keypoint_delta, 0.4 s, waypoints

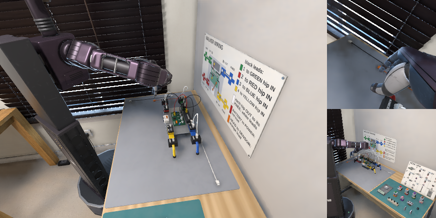R -102 510 856, -31 95 -4, -21 -3 98, 17, tips 12 19 105, 13 60 105, 6 36 62, -9 34 55, -18 32 50. Base. Camera 646, -5 60 80, 100 8 0

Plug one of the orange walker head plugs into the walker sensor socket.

R539548650441463466434465455t500500500i500500500m500500500r500500499l500501500 B500500500
